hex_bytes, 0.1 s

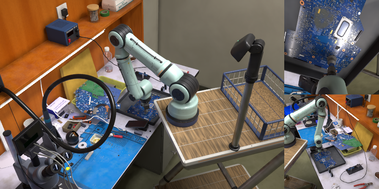R 1 1332 1482, 5 100 7, 98 -6 19, 40. Camera 1356, -1 63 78, 100 2 0

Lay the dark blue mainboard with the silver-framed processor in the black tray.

87678E7728C48277DD000
